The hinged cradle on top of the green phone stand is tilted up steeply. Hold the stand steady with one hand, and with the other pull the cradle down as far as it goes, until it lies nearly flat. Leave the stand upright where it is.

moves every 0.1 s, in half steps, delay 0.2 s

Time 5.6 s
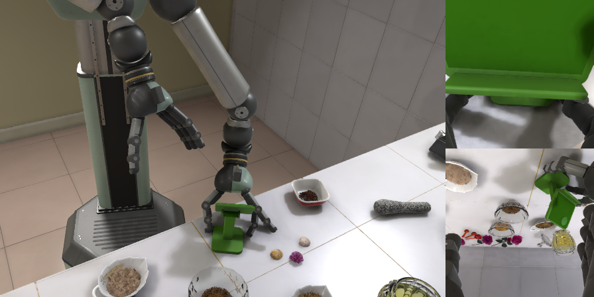C536 R479625413536582455574504567126t500425645i523574647m500574647r477574647e387529444 L516675410497567426400502506079t500549645i523401632m500453647r477398629e477559462

R521510481497500497500e520512504 L499500504t500492500m500509500
R532516472493500496500 Lt500489500m500511500r500501501
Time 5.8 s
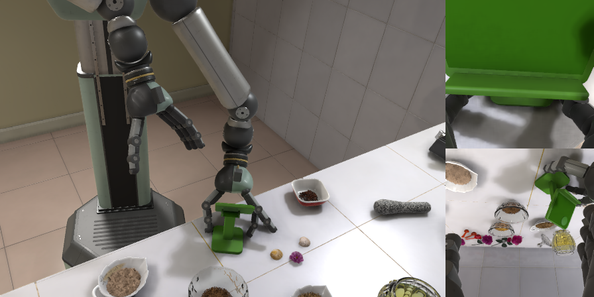C536 R479625413536582455574504567126t500425645i523574647m500574647r477574647e388529444 L516675410496567426400501506079t500549645i523401632m500453647r477397628e478559462

R541518466491500492500 L502500504t500489500m500512500r500501501
R544522463491500492500 Lt500501500m500501500
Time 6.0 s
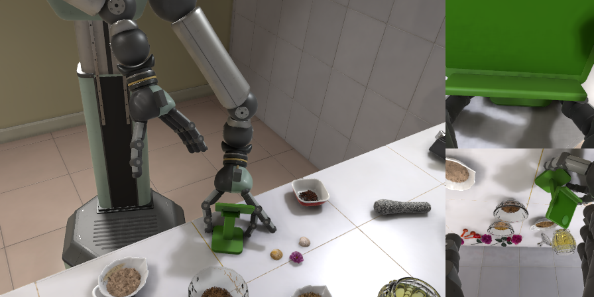C536 R481626411537581454574504567126t500425645i523574647m500574647r477574647e389530444 L515675410496568426400501506073t500548645i523401633m500456647r477396628e477559461

R542522462491498492500 Lt500495500i500497498m500512498r500503503
R542524462489498491500e524554502 Lt500487499i500501500m500524495r500506505
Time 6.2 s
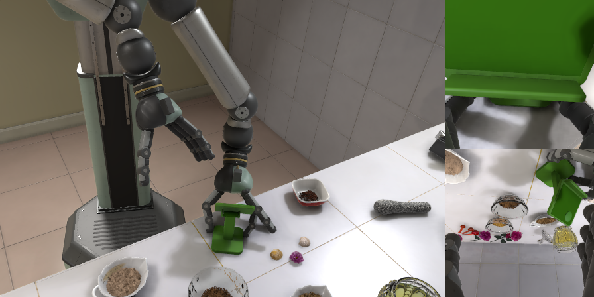C536 R486629407539579452574504567126t500425645i523574647m500574647r477574647e393533444 L516675410497568426400501506067t500545645i523402633m500460647r477397628e477559461

R539524462488500490500e520562501 Lt500481498i500504503m500531493r500506505
R534522469489500491500e514562502 Lt500480497i500506505m500529493r500506505
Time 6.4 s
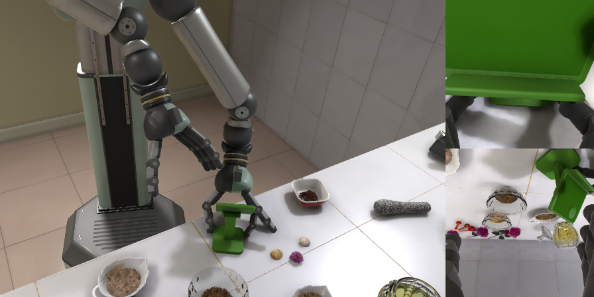C536 R491631402541576450574504567126t500425645i523574647m500574647r477574647e396538445 L516675410497568426400502506068t500545645i523401633m500460647r477397629e477558461

R527520473489498491500e510556501 Lt500477496i500506505m500530492r500506505
R521516478491498492500e507546501 Li500507505r500506505
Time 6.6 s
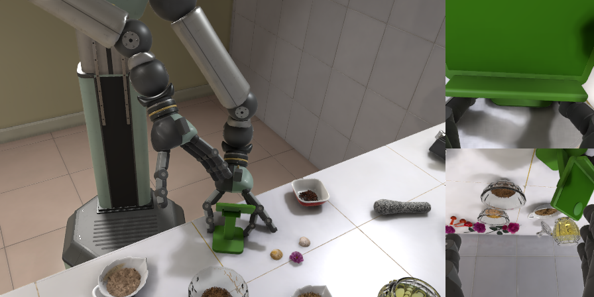C536 R496634398544572446574505567126t500425645i523574647m500574647r477574647e398544445 L516674410497568426400502505065t500545645i523403633m500462646r477399631e477558461

R514512486492500494500e506536502 Lt500477497
R506504492e504520501 Lr500506505
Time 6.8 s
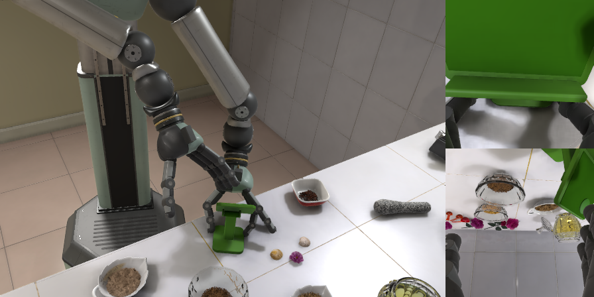C536 R499636395546569444574505567126t500425645i523574647m500574647r477574647e399550445 L516674410498568426400502505064t500545645i523405636m500463646r477399631e477558461

Re502510501 L496502505t500478497i500504503r500506505
R499498502 Li500505503
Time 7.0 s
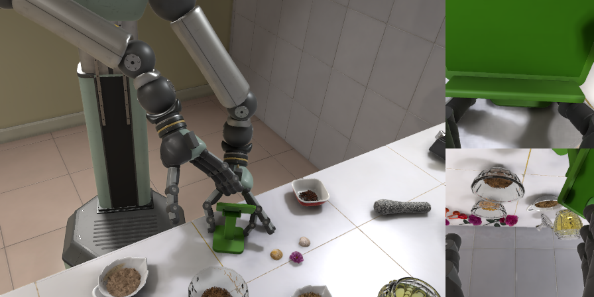C536 R501637392548566442574505567126t500425645i523574647m500574647r477574647e400553446 L516674410498568426400502505064t500544645i523410639m500463646r477400632e477558461

hold
Lt500480497i500501500m500528493r500508506
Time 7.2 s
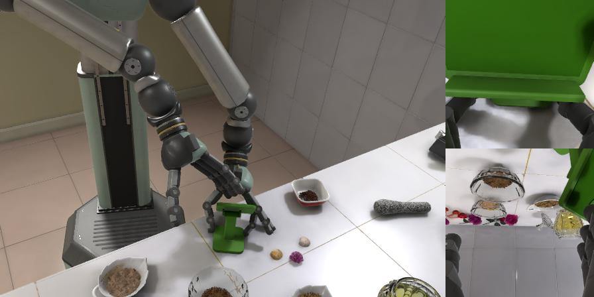C536 R501638393548566442574505567126t500425645i523574647m500574647r477574647e400554446 L516674410498568426400502505063t500544645i523411640m500463646r477401632e477558461

Li500501500
R499498502 Li500502501
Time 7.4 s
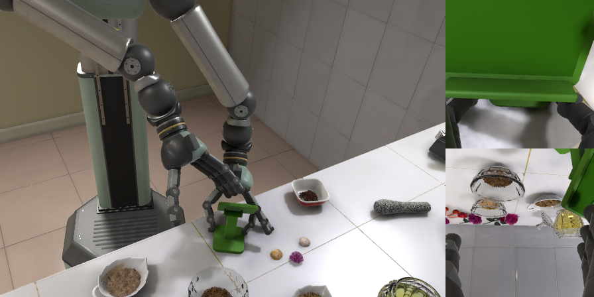C536 R501638392548566442574505567126t500425645i523574647m500574647r477574647e400554446 L516674410498567426400503505060t500543645i523415642m500465646r477404635e477558461

hold
R499500502 Li500504502
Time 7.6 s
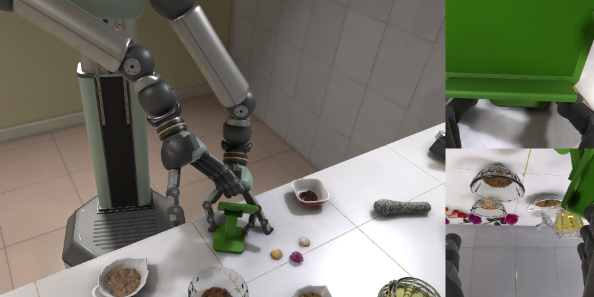C536 R501638392548566442574505567126t500425645i523574647m500574647r477574647e400554446 L516674410498567426400503505060t500543645i523415642m500465646r477406636e477558461

hold
hold
hold
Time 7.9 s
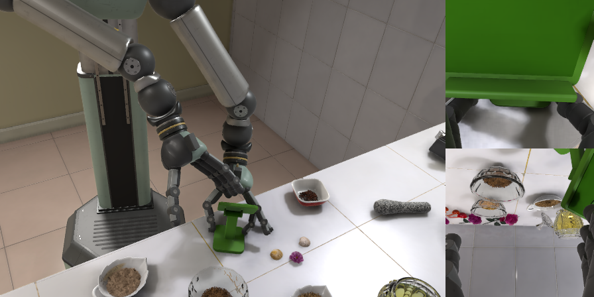C536 R501638392548566442574505567126t500425645i523574647m500574647r477574647e400554446 L516674410498567426400503505060t500543645i523417643m500465646r477406637e477558461

R500500500 Li500502501
R498500496
R496502492
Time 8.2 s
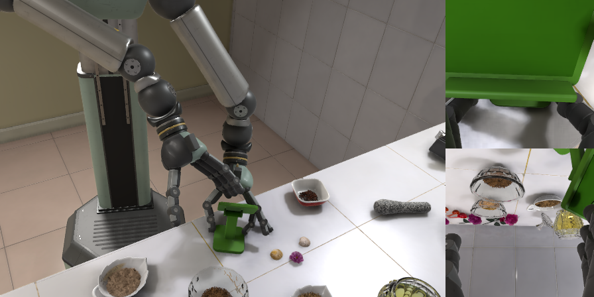C536 R501638392548566442574505567126t500425645i523574647m500574647r477574647e400554446 L516674410498567426400503505060t500543645i523420644m500465646r477406637e477558461

R496504492
R496506492
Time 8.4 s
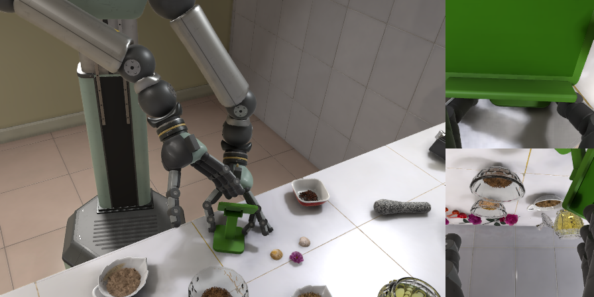C536 R501638392548566442574505567126t500425645i523574647m500574647r477574647e400555446 L516674410498567426400503505060t500543645i523421645m500465646r477406637e477558461

R499502492
R498500490
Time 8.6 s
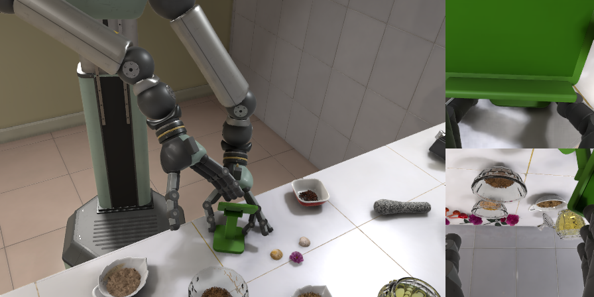C536 R501639391548566442574505567126t500425645i523574647m500574647r477574647e400555446 L516674410498567426400503505060t500543645i523421645m500465646r477406637e477558461

R499498489
R497500487
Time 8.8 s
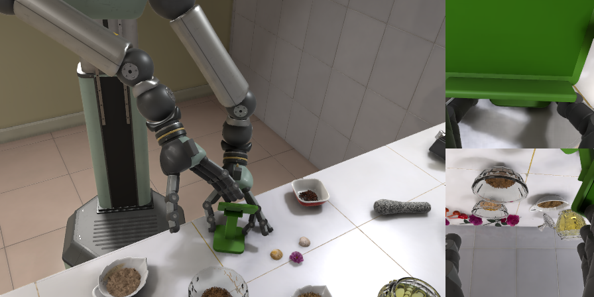C536 R501640390548566442574505567126t500425645i523575646m500574647r477574647e400556446 L516674410498567426400503505060t500543645i523421645m500465646r477406637e477558461

R499500489i500497501
R497502487
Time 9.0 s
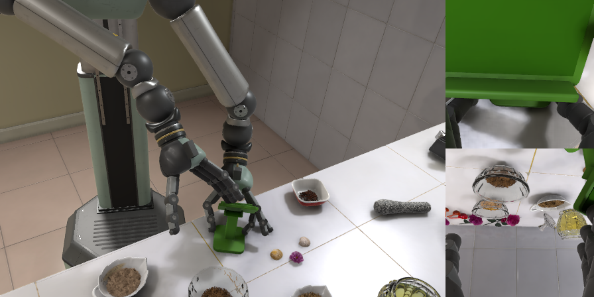C536 R501639388548566442574505567126t500425645i523576646m500574647r477574647e400556446 L516674410498567426400503505060t500543645i523421645m500465646r477406637e477558461

R497502487i500496502
R498504490
